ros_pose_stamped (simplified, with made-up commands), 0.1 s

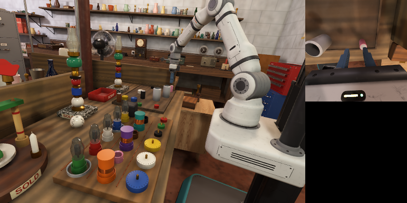R 494 -337 99, 0 1 -100, 19 -98 -1, 34. Camera 167 747 340, 37 -86 -35, -90 -42 9
pose: {position: {x: 0.4942, y: -0.3365, z: 0.0994}, orientation: {x: -0.996, y: -0.093, z: 0.002, w: 0.003}}
gripper: {position: 0.0340}

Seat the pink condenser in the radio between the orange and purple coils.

pose: {position: {x: 0.4968, y: -0.3547, z: 0.0891}, orientation: {x: -0.996, y: -0.093, z: 0.002, w: 0.000}}
